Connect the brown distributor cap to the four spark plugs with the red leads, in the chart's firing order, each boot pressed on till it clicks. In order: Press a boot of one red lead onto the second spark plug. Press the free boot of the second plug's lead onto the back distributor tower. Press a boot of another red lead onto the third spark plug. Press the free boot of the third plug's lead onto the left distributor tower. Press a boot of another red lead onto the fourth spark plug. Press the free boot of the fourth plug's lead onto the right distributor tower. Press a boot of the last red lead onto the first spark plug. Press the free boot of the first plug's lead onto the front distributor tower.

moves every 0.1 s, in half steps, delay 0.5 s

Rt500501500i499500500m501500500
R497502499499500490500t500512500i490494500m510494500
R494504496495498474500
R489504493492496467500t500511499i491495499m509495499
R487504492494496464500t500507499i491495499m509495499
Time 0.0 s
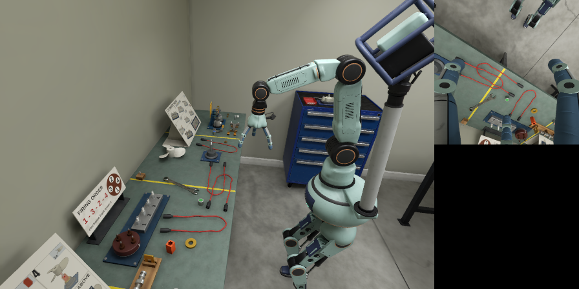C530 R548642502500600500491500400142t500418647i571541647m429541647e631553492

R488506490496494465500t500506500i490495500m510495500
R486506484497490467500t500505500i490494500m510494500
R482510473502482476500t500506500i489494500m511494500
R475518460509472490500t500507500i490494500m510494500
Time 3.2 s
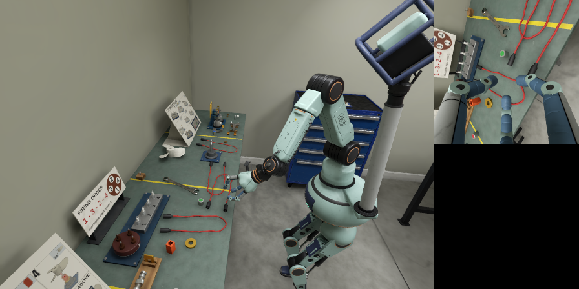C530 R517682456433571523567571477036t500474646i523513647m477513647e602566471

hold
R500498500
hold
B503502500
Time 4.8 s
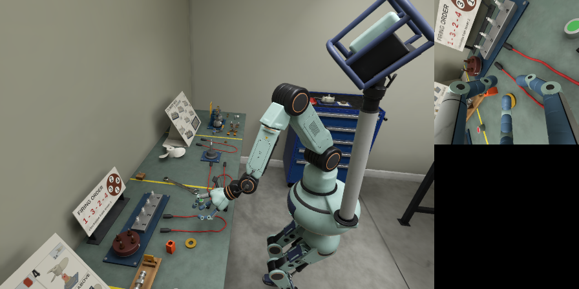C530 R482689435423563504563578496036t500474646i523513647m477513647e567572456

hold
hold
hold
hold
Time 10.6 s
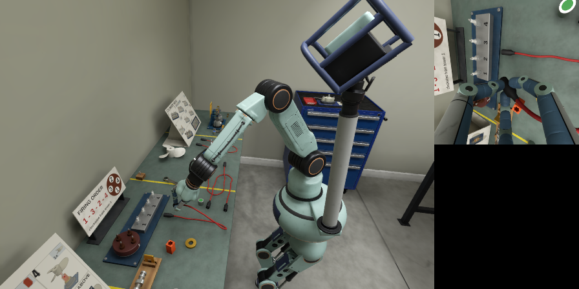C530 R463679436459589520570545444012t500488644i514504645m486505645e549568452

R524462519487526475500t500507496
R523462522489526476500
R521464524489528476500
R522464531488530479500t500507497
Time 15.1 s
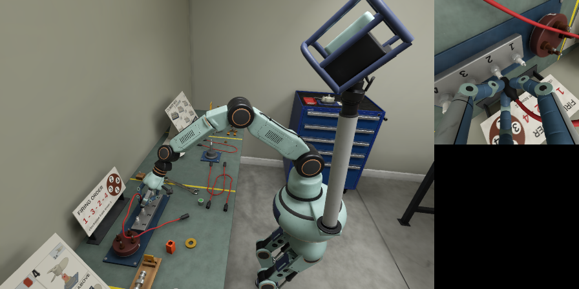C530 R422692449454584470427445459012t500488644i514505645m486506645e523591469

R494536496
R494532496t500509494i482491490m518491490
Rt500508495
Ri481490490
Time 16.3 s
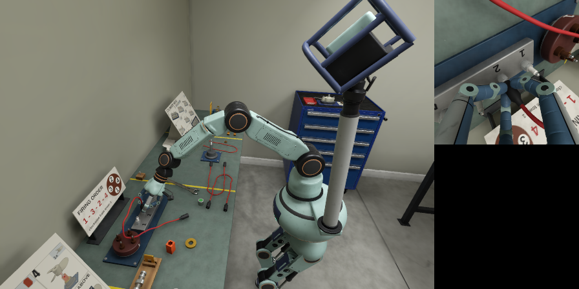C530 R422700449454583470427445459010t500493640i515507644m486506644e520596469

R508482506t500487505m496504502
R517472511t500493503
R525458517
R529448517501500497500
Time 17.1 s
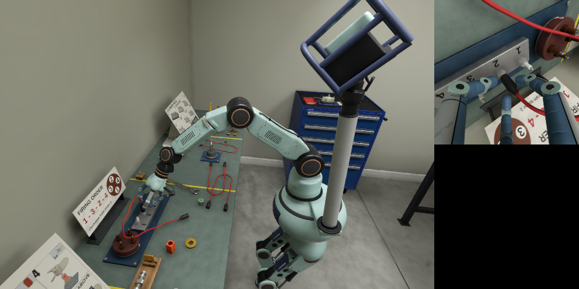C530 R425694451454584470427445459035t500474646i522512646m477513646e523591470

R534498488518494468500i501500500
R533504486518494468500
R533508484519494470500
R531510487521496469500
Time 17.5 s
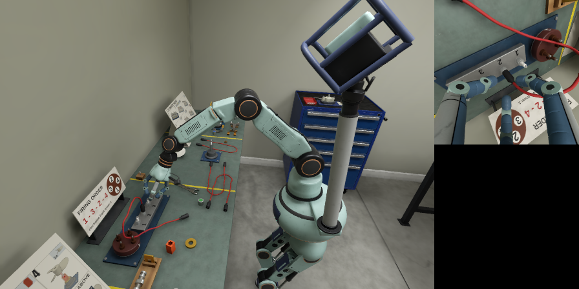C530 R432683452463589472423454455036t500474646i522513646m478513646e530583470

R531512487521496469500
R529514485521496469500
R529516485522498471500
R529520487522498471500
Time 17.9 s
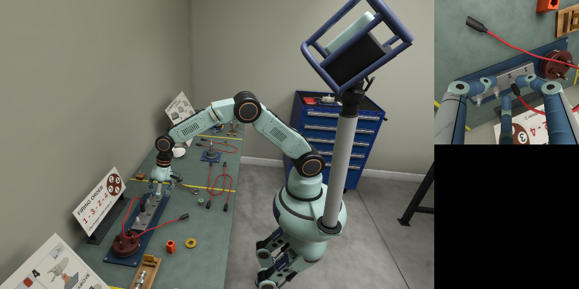C530 R441683450486598483418479447036t500474646i523513646m478513646e529584466

R528522488522498471500
R526526489522496473500
R523530492522496473500
R523532492524498472500
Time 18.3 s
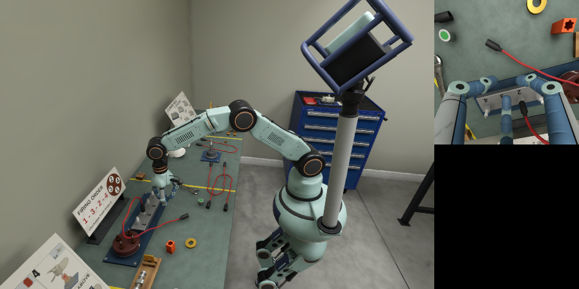C530 R448685448509600499418507443036t500474646i523513646m478513646e524591461

R519536493524498472500
R515540495523496475500
R514546497520498478500
R510546499515498484500
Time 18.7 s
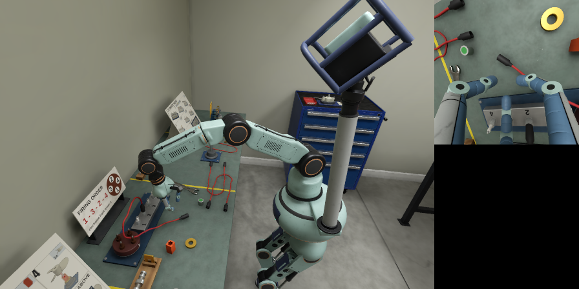C530 R455690446529594516423533445036t500474646i523513646m478513646e518602454

R507530502509498490500
R503510501
hold
hold
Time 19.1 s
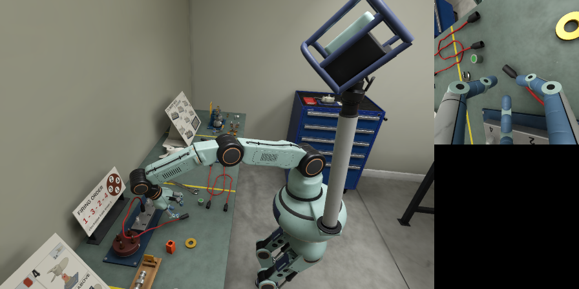C530 R459698445546583532433556451036t500474646i523513646m478513646e512621447

R515516512
R531530521498502501500
R525536517
R509536507
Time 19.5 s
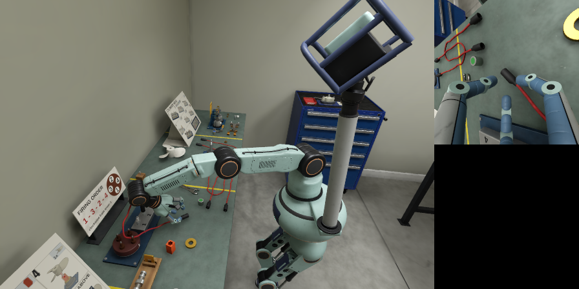C530 R461703445551578537437563454036t500474646i523513646m478513646e510634445

R501524502
hold
Rm499501501
Ri500502501m499502501
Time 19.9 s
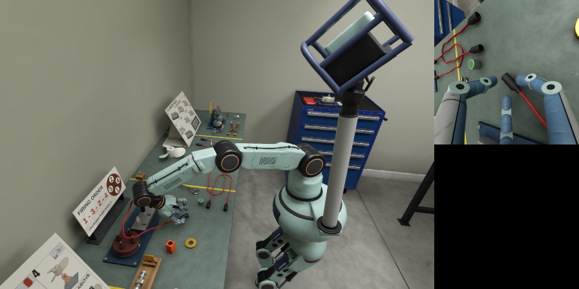C530 R465707448551578536437563455036t500474646i523513646m478513646e511627446

R500502500t500505501i495499501m504499501
R499506498t500511501i490496501m510495501
R499510498t500511500i489495500
R500510500t500503499i496499499m503499499
Rt500504497i493498496m506498496
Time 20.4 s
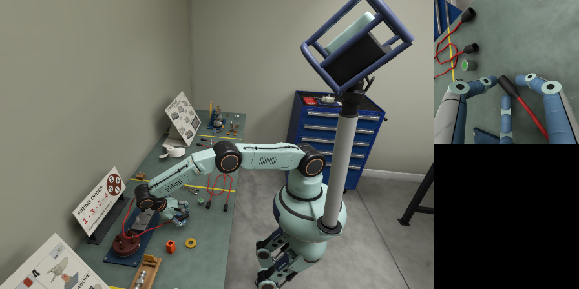C530 R465711448551578536437562454035t500474646i523512646m478512646e510628447

R501508502t500505497m506499496
R500508500t500507498i492498498m508498498
Ri493498498m507498498
hold
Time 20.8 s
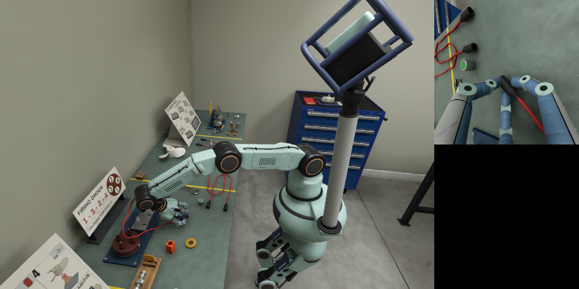C530 R465712448551578536436562454019t500482647i516507647m484507647e510629447

hold
R497488499499500503500
R492468496495498504500
R484452491484496510500t500505498i492497497m508497497
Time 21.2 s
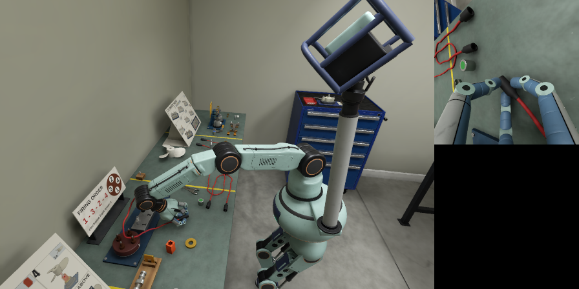C530 R465712448551578536437563455018t500481646i515507646m485507646e510629447

R476448485476496515500i490496495m510496495
R468452482470496517500t500505498i489495495m511496495
R465462480469494520500i488495494m512495494
R463468479469494520500t500506497i487494493m513495493
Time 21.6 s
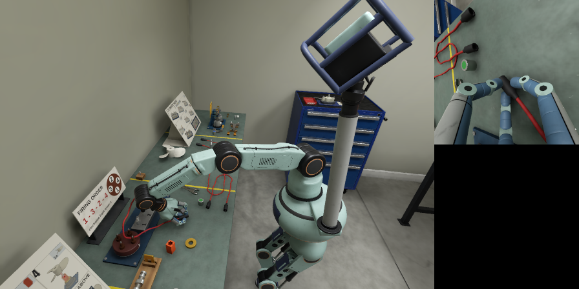C530 R465710448550579536436562454016t500485646i515507646m485507646e511628447

R462470477469494520500t500506497i486494493m514495493
R460474476469492520500t500507496i485494492m515494492
R460476476469492522500t500508496i483493491m516494491
R459480474469492522500i482493490m517493491
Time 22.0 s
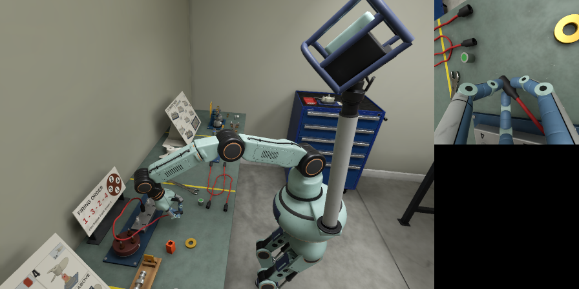C530 R458700444540589522432545442015t500486645i515507646m485507646e513617449

R459480474471492521500t500508496i481492489m518493490
R457484475472492523500t500509496i480492489m519493489
R455484476470492523500i479492488m521492488
R457486475470492523500t500510495i478491487
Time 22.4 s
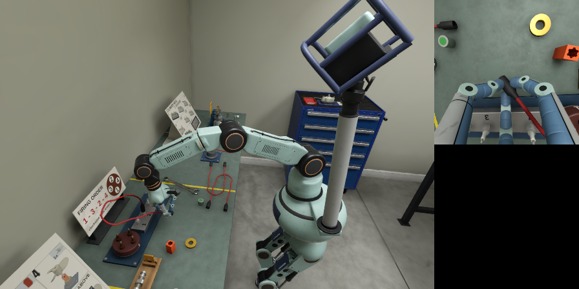C530 R449694438525597501431519430014t500487645i515506646m485506646e515609453

R456486473473492525500t500510495i477491486m523491487
R456488473473490525500
R455488474473490525500m523492487
R455490474473492525500
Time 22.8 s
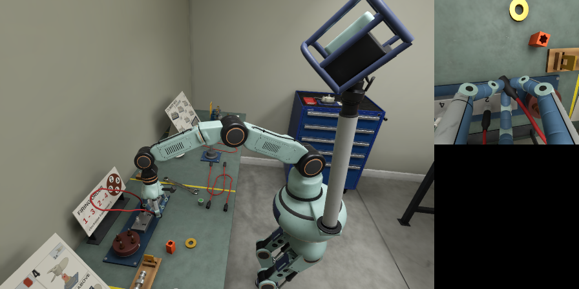C530 R440690432510598481435492425013t500487644i515506646m486506646e516605457

R455490474473492526500
R455492474473492526500i476492486m523492486
R456494471475492526500
R454496472476492528500
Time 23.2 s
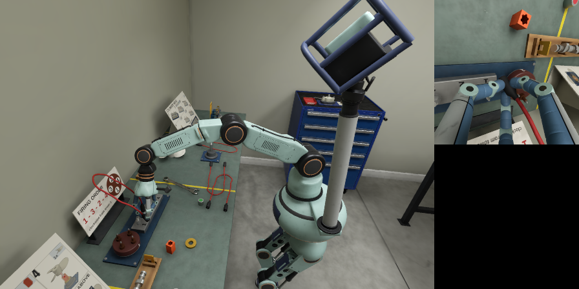C530 R430687425495592461444465425013t500488644i515506646m486506646e516604460

R454500472476492528500m524493486
R457510475479496524500t500509496
R462518477485498518500
R478514487493500509500t500508496
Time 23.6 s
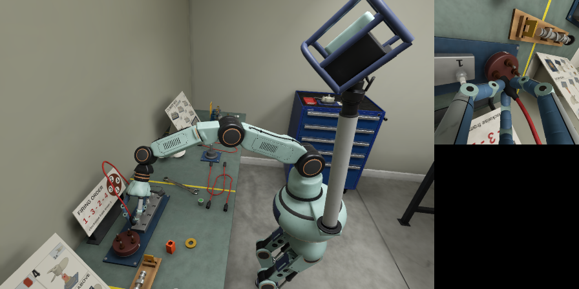C530 R419685419481580443457441431012t500488644i514506646m486506646e514608462

R494506494497500503500m524493486
Ri475493485
hold
Ri476493486
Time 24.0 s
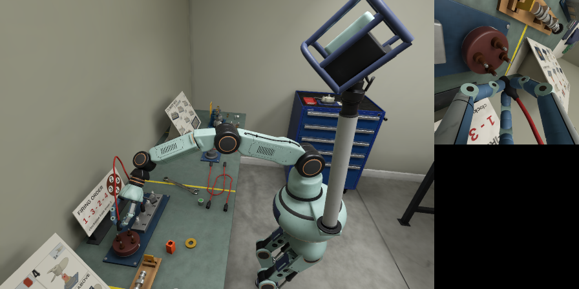C530 R409685413471566431473425440012t500488644i515506646m486506646e511616463

Rm524494486
Rt500507496
R500500500502500499500
R499500498513500493500
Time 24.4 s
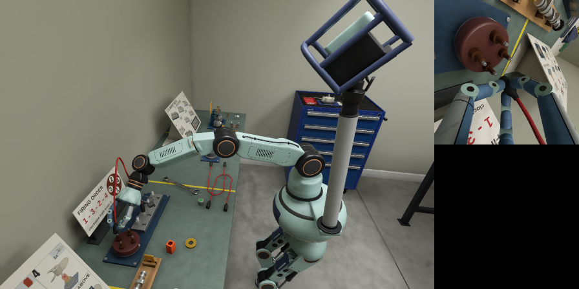C530 R407686411469563429475423442012t500488644i514507646m486507646e510621462

R499500496522500490500t500507497i475493486
R497500497528500490500
R497500499526500491500t500506497
R498500501515502495500i475493485
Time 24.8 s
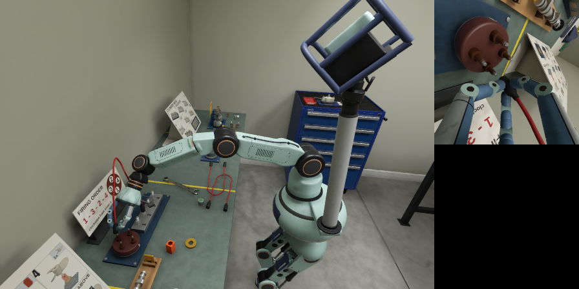C530 R407686411469564429475423441012t500489644i515507646m486507646e510621462

hold
hold
hold
Rm525495486
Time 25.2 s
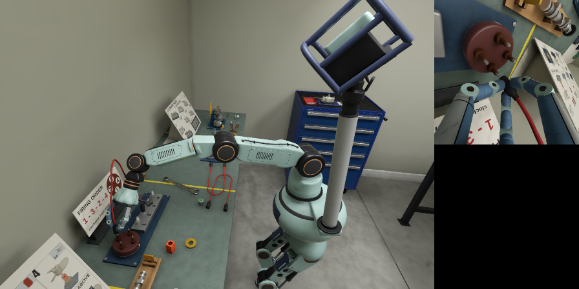C530 R407687411474576441471435430012t500488645i515507646m486507646e509625459

hold
R502506499501500497500t500505498
R502514499i474494485
R499520498
R499522498
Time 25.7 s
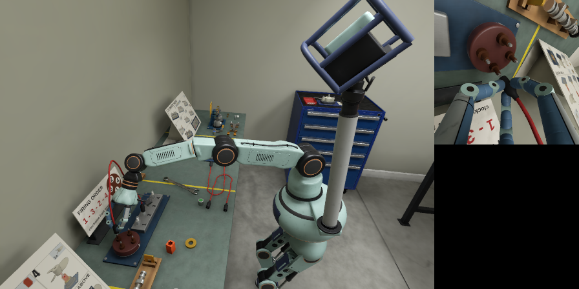C530 R407687411475579444469439427012t500488645i514507646m486507646e509627458

R500524500
R500524500
R499526498
R499532496t500504498
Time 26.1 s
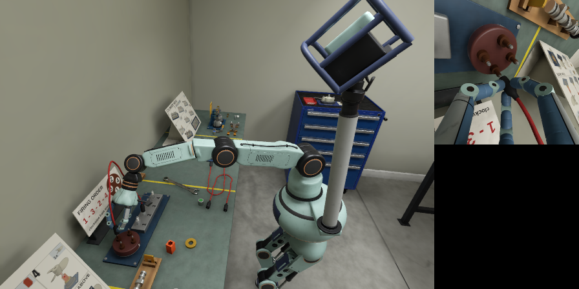C530 R407688411475580445468439427013t500488645i515507646m486507646e508629457

R498536494m525494485
R497540492t500503499
R497536492t500510494i479488487m520488488
Ri479487488
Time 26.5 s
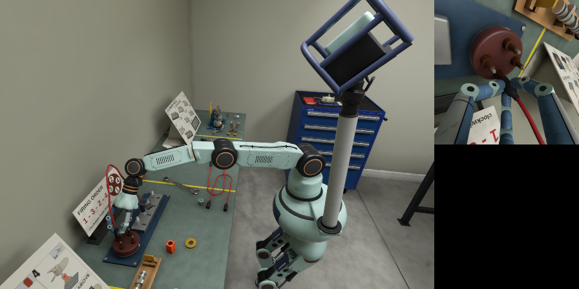C530 R407693411475579444468439427013t500489645i514507646m486507646e508631457

hold
Rt500504499
hold
hold
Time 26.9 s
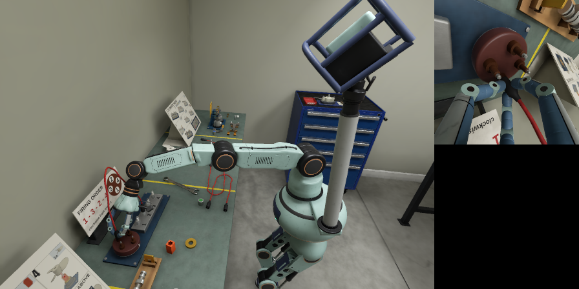C530 R407696411475579444469439428013t500490644i515509645m487509645e508635457

hold
R498518488i479490489m518493490
R499510490t500502500i490495496m509497496
R499502492t500499500i500500501m500501500
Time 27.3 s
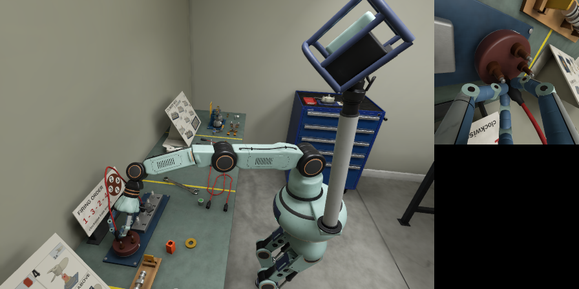C530 R407697412475579444469439427007t500494640i515507645m487504644e508636457

R500498494t500498500i502501500m498502500
R500494494t500496500i503503500m497503500
R499490498t500488503i507506500m493507501
R501488502t500483504i507506500m491510501
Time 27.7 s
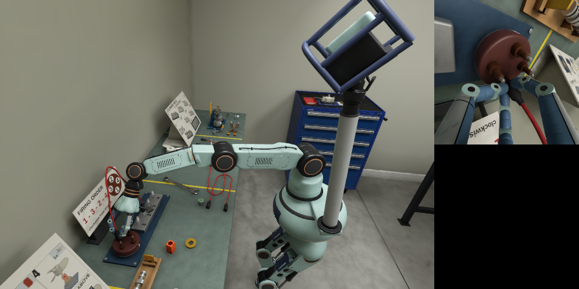C530 R407697412475579444468439427007t500494640i515507645m487503644e508635457

R506482511t500483505i504504501m493509502
R509472518t500491503m497505501
R512458528
R520452538502500499500
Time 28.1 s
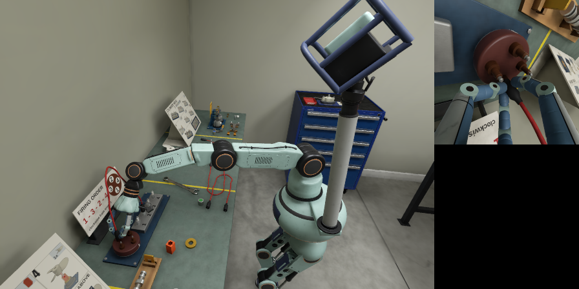C530 R407696411476580445468439427014t500490641i518508646m484504645e508633457

R534452554509498495500
R552458568516496492500
R562472578524496491500
R567486580530496489500
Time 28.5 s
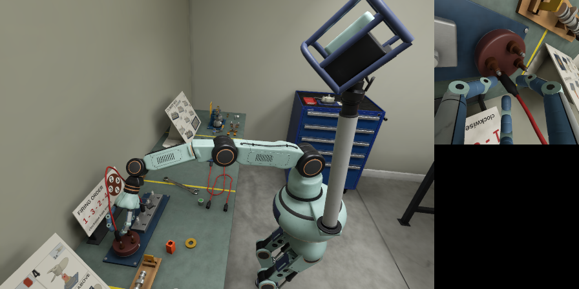C530 R408692413475579445468439427037t500473646i523513647m477513646e509627459

R569496580532496489500
R569500580533496490500
R569500581531496491500
R569502581531496491500
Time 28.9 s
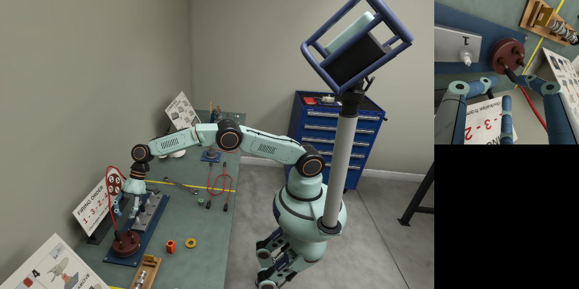C530 R415683425478583449468445423037t500473646i523513647m477513646e514609463

R569504580531496491500
R567506580531498491500
R569506581531498491500
R569508580531496491500
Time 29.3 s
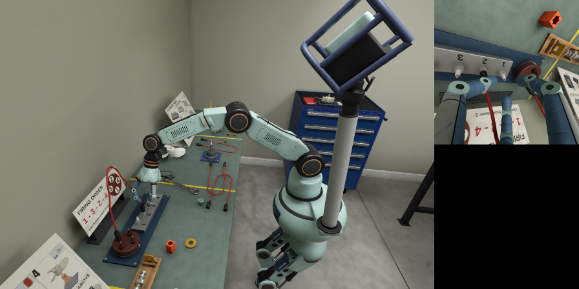C530 R430681443485594468467465412037t500473646i523513647m477513646e522593467

R567508580531496493500
R568510582531496493500
R569510580531496491500
R569510580531496491500
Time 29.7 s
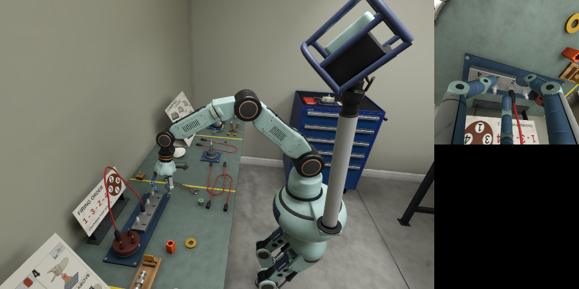C530 R446682461490599489468487406037t500473646i523513647m477513646e531582469

R569512580529496492500
R567512580527496492500
R568512582529494492500
R567514580530494494500
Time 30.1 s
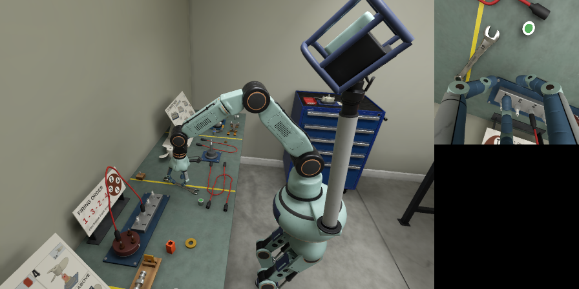C530 R461683479495599511471509405037t500473646i523513647m477513646e538575471

R567516580527496492500
R567518580527496492500
R567520580527494492500
R565522581525494493500
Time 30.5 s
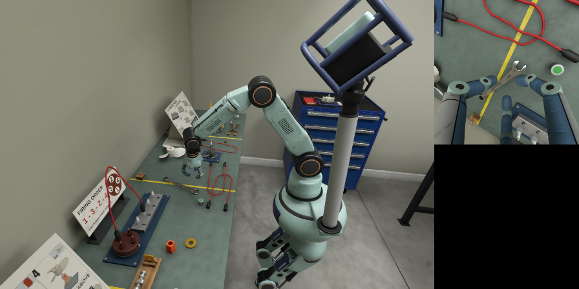C530 R476686498500595531475530408037t500473646i523513647m477513646e544570473

R565526581524494491500
R564530579523494492500
R562536578523494492500
R555542572521496493500
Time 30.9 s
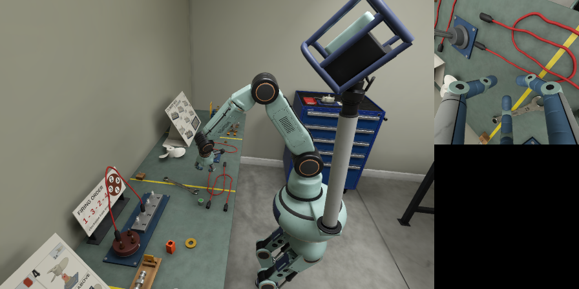C530 R491689516503587549481549415037t500473646i523513647m477513646e546568476

R539546556517496494500
R524544538513496495500
R511528519508498497500
R502510506
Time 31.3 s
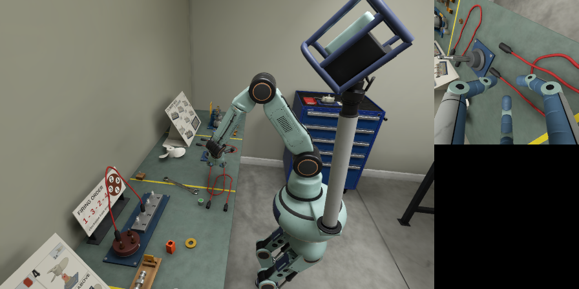C530 R506694534505577564488564424037t500473646i523513647m477513646e545570481

hold
hold
R504512522508500499500
R506524540516500498500
